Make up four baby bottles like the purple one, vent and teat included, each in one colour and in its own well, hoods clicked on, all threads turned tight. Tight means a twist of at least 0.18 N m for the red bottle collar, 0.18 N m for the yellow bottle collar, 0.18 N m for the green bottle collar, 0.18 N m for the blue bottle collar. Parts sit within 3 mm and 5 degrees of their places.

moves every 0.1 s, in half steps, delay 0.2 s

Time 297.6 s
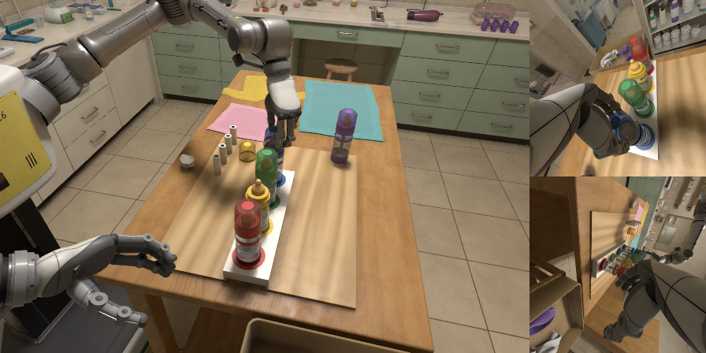C540 R461611318589542481514516598078t511504634i524598635m506598635r488599632e344568253 L510614430496600509460490591046t513482634i527420636m507421635r488453560e439554507

L497504503488500495500t502467492
L497502500t502467491
Lt502467491
Lt502467492
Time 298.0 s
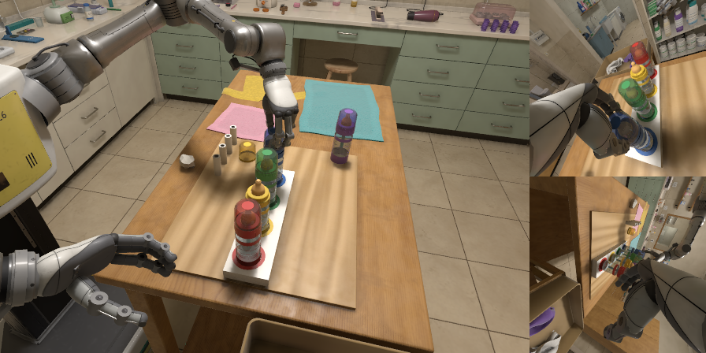C540 R461611318589542481514516598078t511504634i524598635m506598635r488599632e344568253 L510615430500600500460500592046t513482634i526420636m507421635r488453560e437556512

Lt502467492
L497498500t502467492
Lt502467491
Lt502467491
Lt501467492
L496498498t501467492
Lt501467492
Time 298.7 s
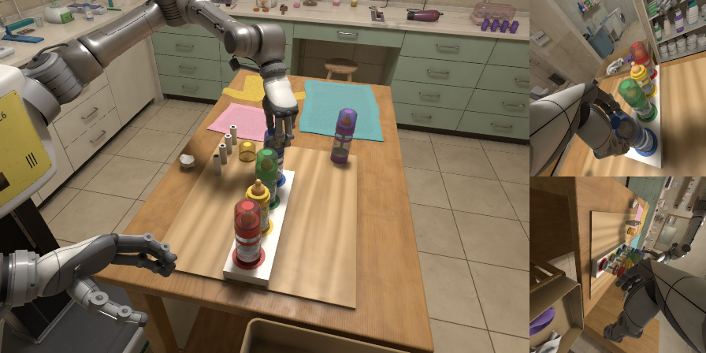C540 R461611318588542481514516598078t511504634i524598635m506598635r488599632e344568253 L510615430500600500460500592046t513482634i526420636m507421635r488453560e437556512

Lt501467491
Lt501467491
Lt502465491i497518496m500516495
L498506501t502460488i497521495m500519494
L497516500t503459488
L497522500t503459487
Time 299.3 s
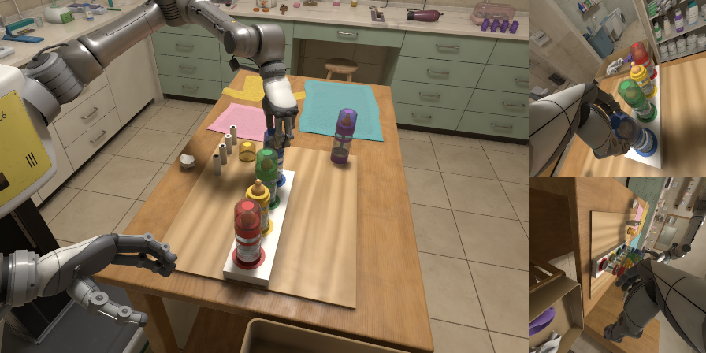C540 R461611318589542481514516598078t511504634i524598635m506598635r488599632e344568253 L510616430500600500460500592046t513482634i526420636m507421635r488453560e437556512

L497528500t503459488
L498532501t504459488m499519493
L498534501t504459488
Lt504459488
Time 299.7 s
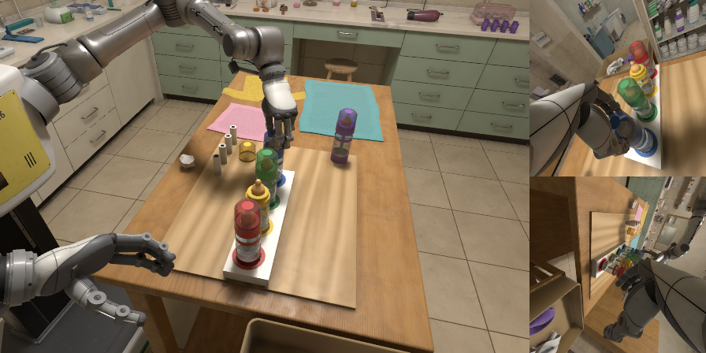C540 R460611318589542481514516598078t511504634i524598635m506598635r488599632e344569253 L510617430501600500460501592046t513482634i526420635m507421635r488453560e437557512

Lt504459487
L497524503t504459487
L497514503t504458487
L497506503t504458487
L497498503t504458488e500492494
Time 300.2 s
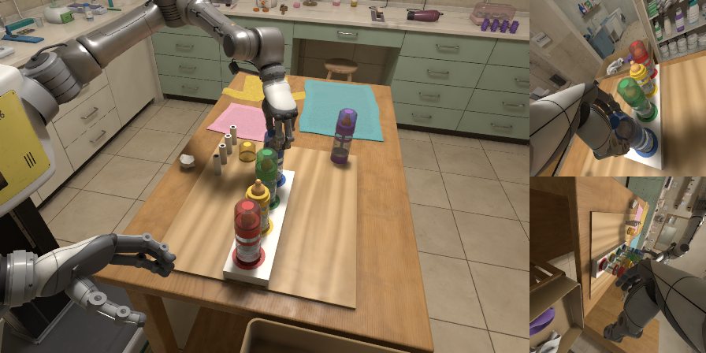C540 R461611318589542481514516598078t511504634i524598635m506598635r488599632e344569253 L510617429501600500460500592046t513483634i526421635m506422634r488453560e437557511

L496498501t504458488
Lt504459488
Lt504459488
Lt504459488
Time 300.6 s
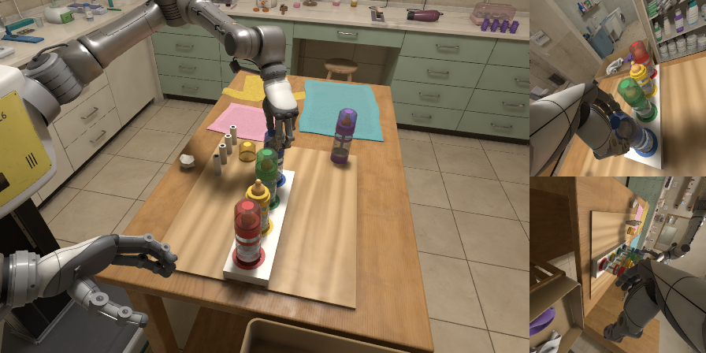C540 R461611318588542481514516598078t511504634i524598635m506598635r488599632e344568253 L510616429500600500460500592046t513483634i526420635m506422635r488453560e437556511

Lt503464491i498518496m500516495
L498500501500502500500t501485498i499507499m500507498
Lt500501500i500499500m500500501
Lm500499500
Li500499500
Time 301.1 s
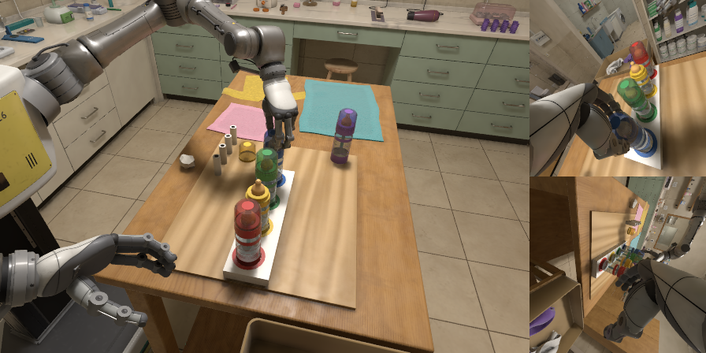C540 R461611318589542481514516598078t511504634i524598635m506598635r488599632e344568253 L510616430500600500461500592047t513484634i526420635m506421635r488453560e437556511

L497498500500498500500t500500499i500499500m500499499
Lt500501500i500498500m500498500
L497484500t499504500i500494500m500494500r500501502
L498464501t499506500i499491500m501490500r501502506
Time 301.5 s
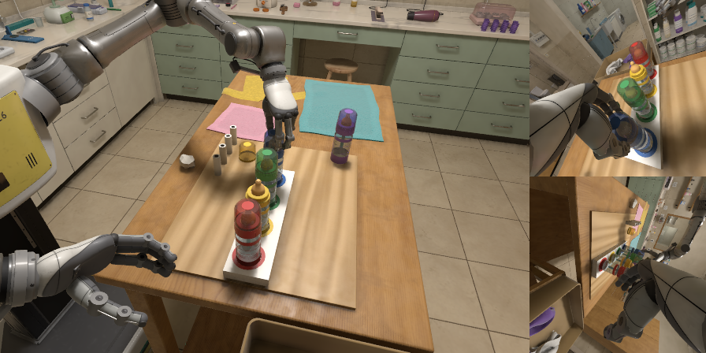C540 R461611318588542481514516598078t511504634i524598635m506598635r488599632e344568253 L510616429500600500460500592051t513486634i526418635m506419635r488453560e437556511

L497438503t499506500i499490500m501488500r501503507
L492418507t499506500i500491500m501490500r501502507
L476434534r500501505
L460468566i500497500r500500504e457494545
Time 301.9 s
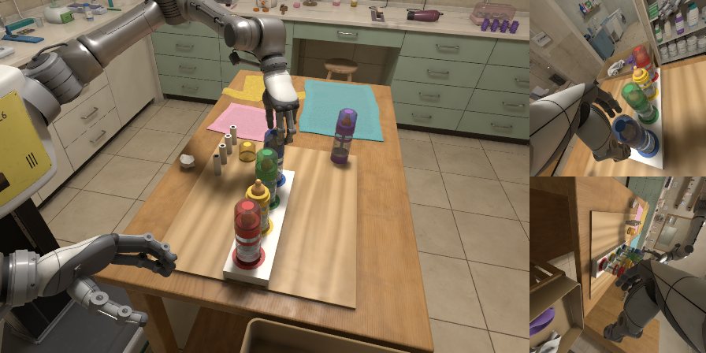C540 R461611318589542481514516598078t511504634i524598635m506598635r488599632e344568253 L510607430500600500460500592067t512492634i525408636m507408635r489456566e435553512

L451498587
L451512587r500500501
L458542571
L468570554t500499500
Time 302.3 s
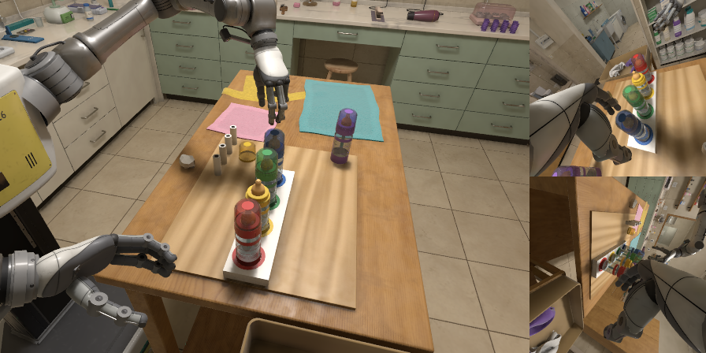C540 R461611318589542481514516598078t511504634i524598635m506598635r488599632e344568253 L502602444501600499460501592075t511495634i526404636m507404635r489456571e423554524

L473588545
L474590543
L473588542
L473586542
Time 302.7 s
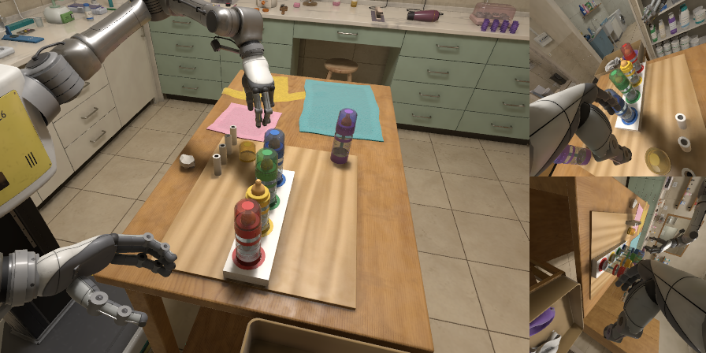C540 R461611318588542481514516598078t511504634i524598635m506598635r488599632e344568253 L495617456500600500460500592074t511494634i526404636m507404635r489456571e416559532

L479574531
L487556516
L494532508
L497512503
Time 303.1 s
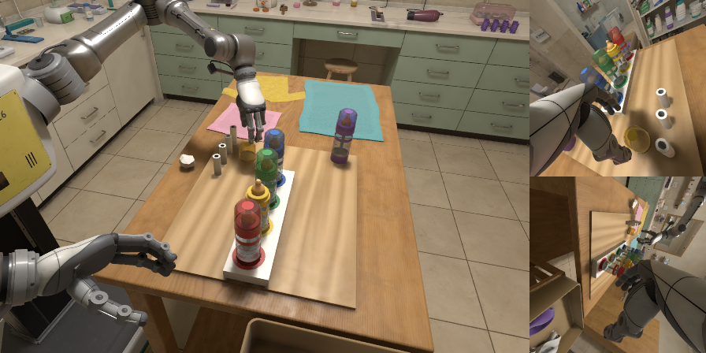C540 R461611318589542481514516598078t511504634i524598635m506598635r488599632e344568253 L491636463500600499460500592074t511494634i526404636m507404635r489456571e413563535

L497500500
hold
Lt500498500i500501500m500501501
L499512498t501495500i500504500m500505500
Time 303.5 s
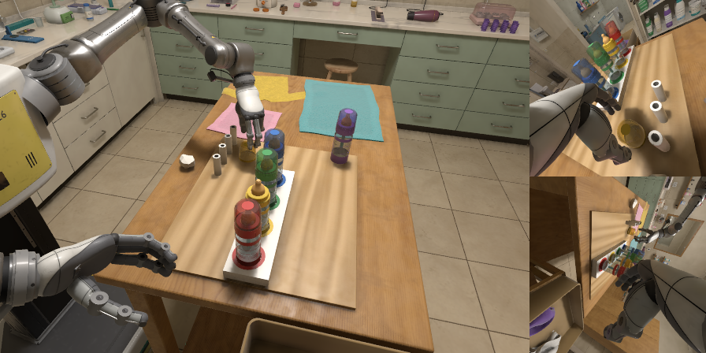C540 R461611318589542481514516598078t511504634i524598635m506598635r488599632e344568253 L490637464500600500460500592074t511494634i526404636m507404635r489456571e413563535

L499530498t501495500m500505500
L499540498t501495500i500505500m500505500e518502490
L499540498t501495500i500505500m500505500e519502489
L497530500502500499500t501495500i500505500m500505500
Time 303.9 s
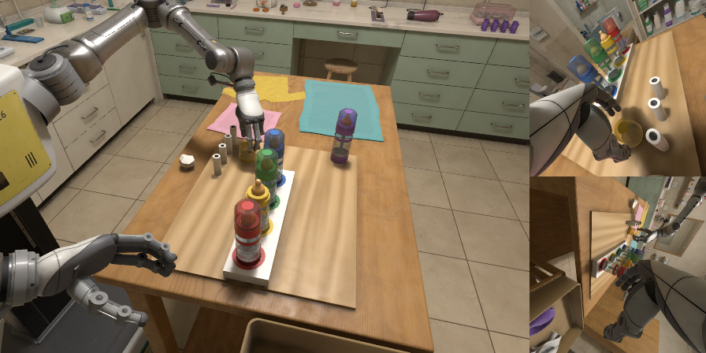C540 R461611318588542481514516598078t511504634i524598635m506598635r488599632e344568253 L491643464500600500460500592065t512489634i525408636m507409635r489456571e414564534

L496522501i500505500m500505500
L497510500t501496500i500505500m500505500
Lt501496500i500505500m500505500
Li500505500m500505500
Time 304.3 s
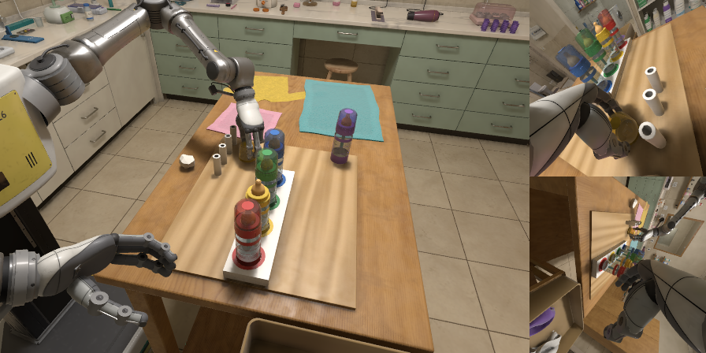C540 R461611318588542481514516598078t511504634i524598635m506598635r488599632e344568253 L491648464500600500460500592052t513484634i525415636m507416635r489456571e416564533

L497498500t500501500i500505500m500499500
Lt500491499m500503499
Lt502478497i499508499m500509498r500500497
Lt503467493i499514497m499515496
L499496498t502469493i498515497r500500497
